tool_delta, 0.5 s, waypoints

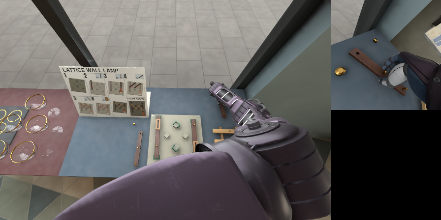R 355 736 414, 0 100 0, 100 0 2, 19, tips 13 24 104, 20 56 105, 6 56 105, -8 34 51, -18 34 46. Base. Head -22 63. Camera 749, 0 89 45, 100 0 0

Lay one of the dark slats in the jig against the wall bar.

R485472443500501469486t501503499i500498500m500499500r500500500l500500500
